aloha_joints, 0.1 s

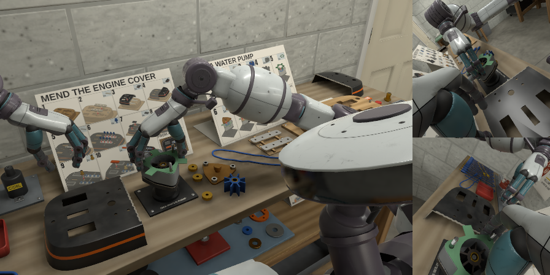R joints 121 23 -65 99 96 -75 -12, 685 138 119, 0 4 -100, 6 100 3, 96, tips 22 2 154, 30 118 155, 5 119 154. L joints 130 64 -73 85 126 -93 -61, 719 382 159, 0 -4 -100, 1 100 -4, 41, tips 21 -27 153, 34 -88 155, 9 -89 154. Torso joints 271. Camera -56 305 632, 80 -33 -51, -39 -92 -2
[2.268, 1.112, -1.271, 1.485, 2.203, -1.624, -1.068, 0.34, 0.021, -0.027, 0.153, 0.034, -0.088, 0.155, 0.009, -0.089, 0.154, 2.106, 0.400, -1.138, 1.720, 1.680, -1.307, -0.211, 0.81, 0.022, 0.002, 0.154, 0.030, 0.118, 0.155, 0.005, 0.119, 0.154, 0.271]

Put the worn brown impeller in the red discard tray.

[2.268, 1.113, -1.271, 1.485, 2.203, -1.624, -1.068, 0.34, 0.022, -0.027, 0.153, 0.034, -0.089, 0.155, 0.009, -0.089, 0.154, 2.113, 0.397, -1.132, 1.715, 1.685, -1.314, -0.210, 0.68, 0.022, 0.014, 0.154, 0.030, 0.111, 0.156, 0.006, 0.113, 0.154, 0.271]
